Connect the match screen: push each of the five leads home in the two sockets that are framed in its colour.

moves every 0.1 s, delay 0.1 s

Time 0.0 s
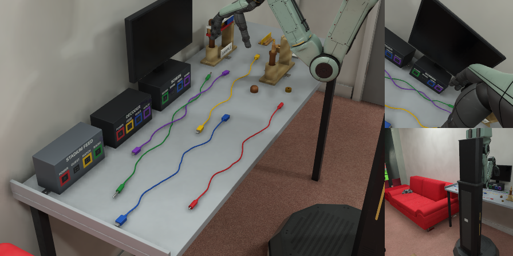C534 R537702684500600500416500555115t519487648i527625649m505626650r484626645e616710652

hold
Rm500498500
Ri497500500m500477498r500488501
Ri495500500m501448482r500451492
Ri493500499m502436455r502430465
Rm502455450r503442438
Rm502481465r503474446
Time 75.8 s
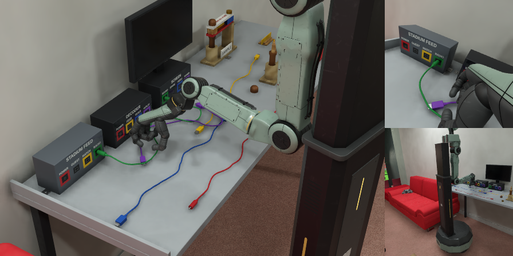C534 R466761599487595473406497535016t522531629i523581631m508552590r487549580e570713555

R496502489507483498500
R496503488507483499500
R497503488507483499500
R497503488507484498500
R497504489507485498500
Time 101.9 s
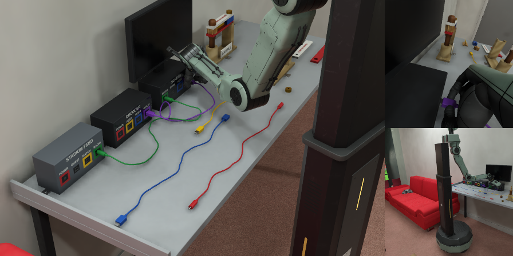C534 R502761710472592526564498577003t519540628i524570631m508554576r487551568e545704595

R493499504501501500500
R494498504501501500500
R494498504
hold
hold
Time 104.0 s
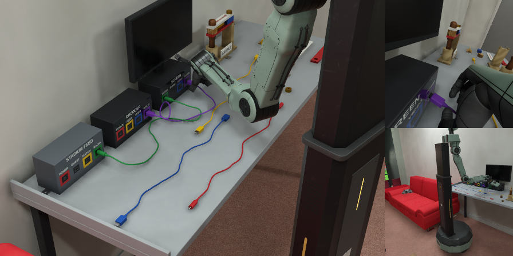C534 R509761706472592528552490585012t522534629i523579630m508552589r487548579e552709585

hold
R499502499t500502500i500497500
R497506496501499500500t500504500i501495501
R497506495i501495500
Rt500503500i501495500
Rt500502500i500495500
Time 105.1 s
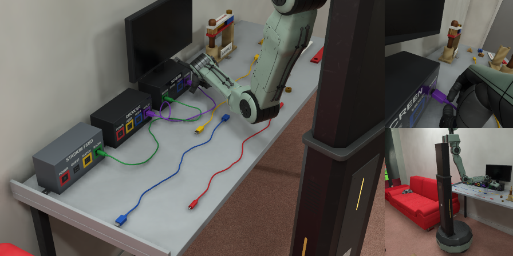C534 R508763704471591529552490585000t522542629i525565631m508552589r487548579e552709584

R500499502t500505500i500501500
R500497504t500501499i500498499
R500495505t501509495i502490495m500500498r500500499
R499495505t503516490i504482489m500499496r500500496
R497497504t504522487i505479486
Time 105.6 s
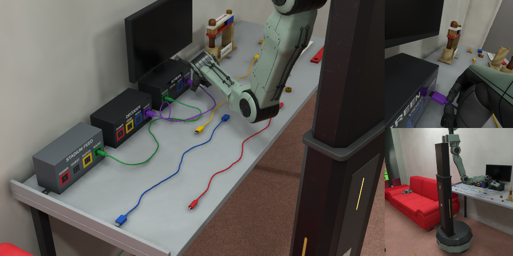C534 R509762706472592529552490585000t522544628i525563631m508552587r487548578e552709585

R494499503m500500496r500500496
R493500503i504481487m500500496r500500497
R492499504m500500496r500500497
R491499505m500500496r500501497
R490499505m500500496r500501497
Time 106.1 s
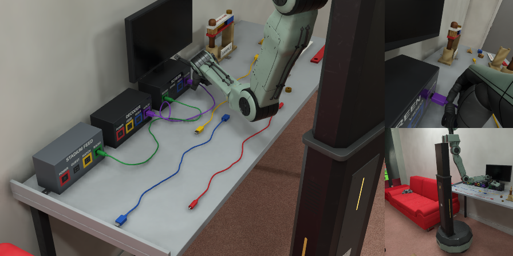C534 R508762707472592529552490585000t521545628i525563630m508552581r487549572e551708586

R489499505
R488498505m500501497r500501497
R486498506
R488499505
R488499505m500501498r500502499
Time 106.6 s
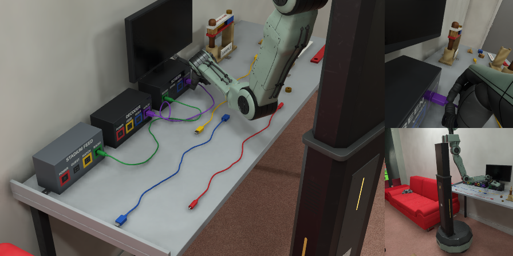C534 R507762707472592528552490585000t520545627i525563630m508553577r487550568e550708588

R487499505
hold
hold
R486500505t505524485i505477483
R485500506t506525484i506476482
R485501506t506525485
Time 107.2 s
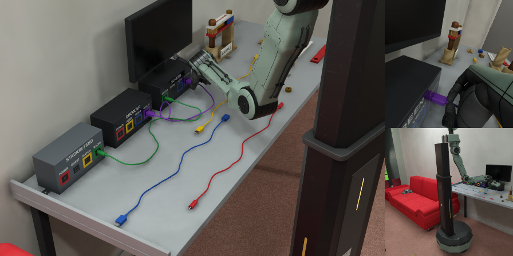C534 R507762708471591529553490585000t520546627i525563630m508554575r487552568e550708588

hold
hold
R486501505t506522487i505479485m500500501r500499501
R488501504t504509495i502493494m500499506r500498505
R490500502t503494501i499509500m500499507r500499507
R493500501t502488503i498515501m500500508r500498509
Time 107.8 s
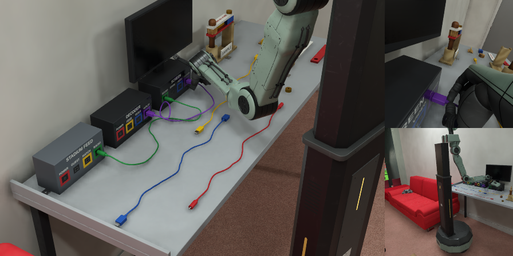C534 R507762707471591529552490585000t521546626i526566628m508553580r487550572e550708587

R495498500t502485504i497515502m499500507r500498508
R498496500t500491501i497514503m499500507
R502493501500500499500t500498500m500499504
R507490498i500500501m500500502
R510482493i501496500
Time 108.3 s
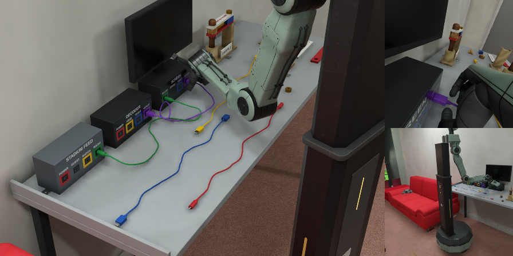C534 R507759707472592529552489585015t522533629i523583631m508552589r487548580e551708586

R513477489500498500500
R512476486500494500500
R509480483499490500500
R505485481499486500500
R502489480499482500500
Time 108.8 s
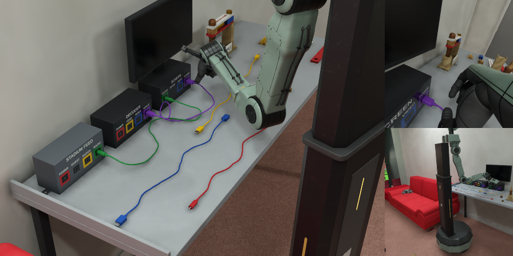C534 R513748698468592524539490592013t522534629i524579631m508553589r487548580e557711577

R502491479498481499500
R502491479498481499500
R501494479499481500500
R501498479499482500500
R501501479498482500500
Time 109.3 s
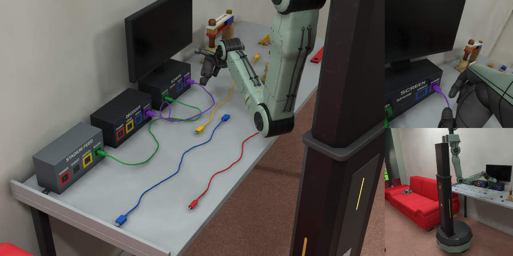C534 R513744686463593509504492600013t522534629i524579631m508553589r487548580e562713570

R501503479498481500500
R501504480498481500500
R501504480498481500500
R501504479498481500500
R501504479498482500500
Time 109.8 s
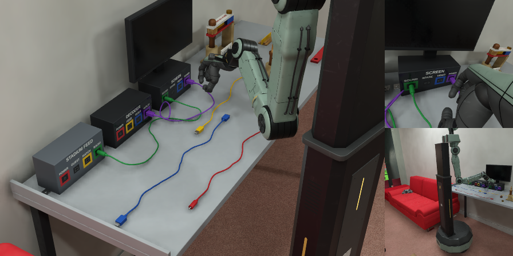C534 R513746672464593491465495593013t522534629i524579631m508553589r487548580e564713567

R500505479498482500500
R500505479498481499500
R500507479498481499500
R501511480498482500500
R501514479498482500500
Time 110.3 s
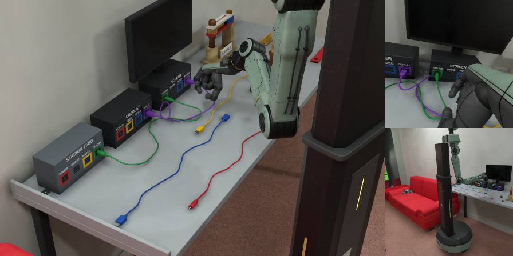C534 R514750659470593477434497576013t522534629i524579631m508553589r487548580e564713568

R500516479498481499500
R500517479498481499500
R500517480498482500500
R500514484499486500500
R500509488499490500500
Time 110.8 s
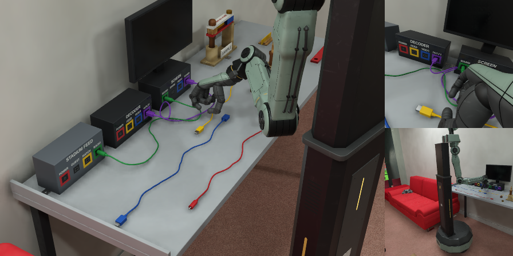C534 R514758649479592468415499553013t522534629i524579631m508553589r487548580e564713570

R500505493499495500500
hold
hold
hold
R499503498t500498500i499502500
R497508495500501500500
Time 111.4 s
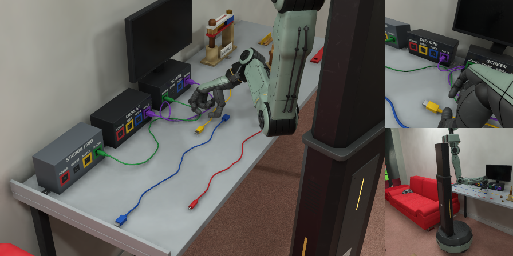C534 R514760647480592466413500549013t522533629i523579631m508553589r487548580e564713571

R496513491500503499500
R496515489500504499500
R496514491500503500500
R496512493500502500500
R497510495
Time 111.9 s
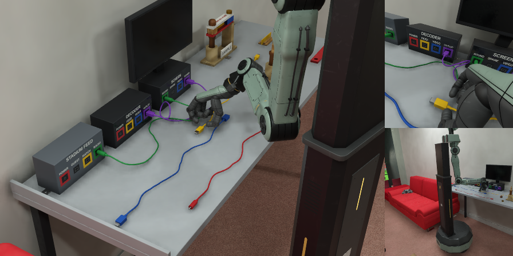C534 R511767642480592467415501553016t522532629i523581631m508553589r487548580e565713565

R498508496
R498506496
R498504497
hold
hold
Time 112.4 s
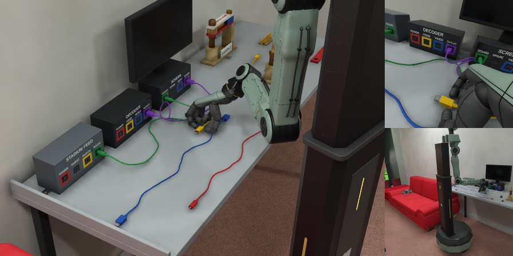C534 R510770641480592467415500553016t522532629i523581631m508553589r487548580e565713563

hold
Rt500504500i500496500
Rt500505500i501495500
Ri501495500
Ri501494500
Ri500495500
Rt500502500i500495500
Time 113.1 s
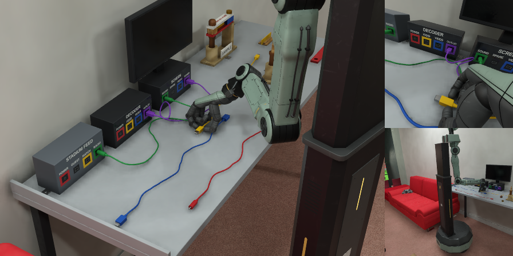C534 R510770641480592467415500553007t522537629i524573631m508553589r487548580e565713563

Rt500503500i501494500
Rt500501500i500497500
Rt501503498i501495497m500500499r500500498
Rt501509495i502491494m500500496r500500496
Rt502514493i503487492
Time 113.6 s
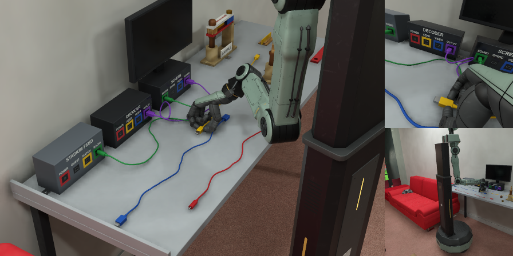C534 R510770641480592467415501553003t523538628i525570631m508553588r487548578e565713563

Rt501513494m500500496r500500496
Rt501514494i502485492m500500496r500500497
Rm500500496r500500497
Rm500500496r500500497
Rm500500496r500501497
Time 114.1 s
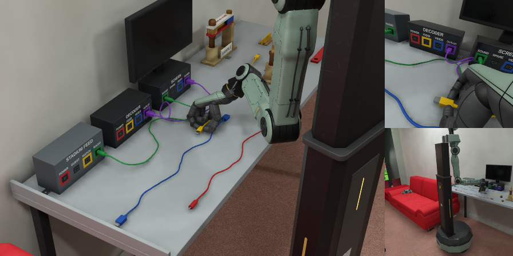C534 R510770641480592467415500553003t522539628i524570631m508553582r487548573e565713563

hold
Rm500500497r500501497
R500499500
R500496500m500501498r500501498
R500492500500501500500
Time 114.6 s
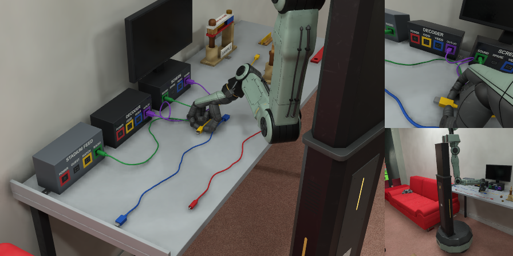C534 R510770641480592467415500553003t522539628i524570631m508553577r487550569e565713563

R500487500500504500500r500502499
R499481499500507501500
R496477497500511501500
R489476494500515500500
R479477490500516500500
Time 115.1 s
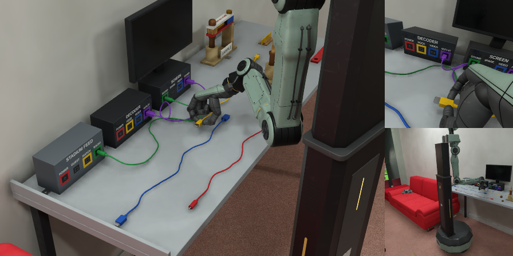C534 R508759640474592471426500567003t522539628i524570631m508554576r487552568e566713556

R470480487500516500500
R465483485500514500500
R464485484500513501500
R465487484500513501500
R467489484500513501500
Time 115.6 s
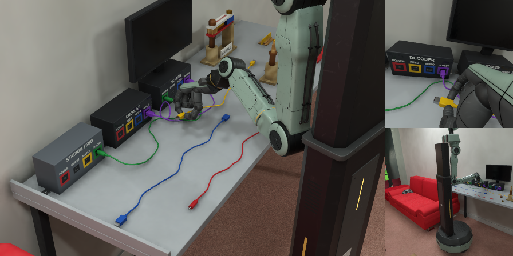C534 R489750632467592479447500585003t522539628i524570631m508554576r487552568e572713548

R468490483500513501500
R471493481500513500500
R473495479500513500500
R474497478500513501500
R475498477499513501500
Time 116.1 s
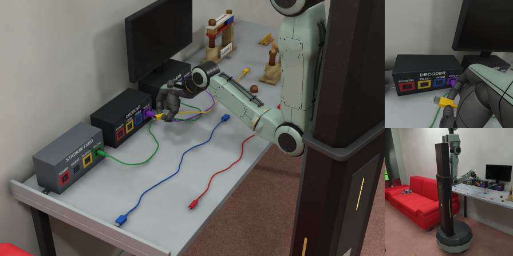C534 R474746623464592488468500595003t522539628i524570631m508554576r487552568e575713551

R475499477499513501500
R474500476500513501500
R473500474500514500500
R472499472499515500500
R469499469499516500500
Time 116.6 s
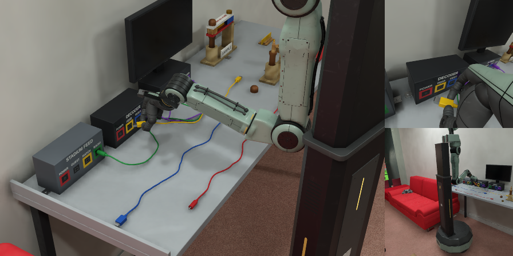C534 R459746610461592498494499600003t522539628i524570631m508554576r487552568e567713558

R468501467499518500500
R470505463499519500500
R475509460499518500500
R480514458499518500500
R483518458499518499500
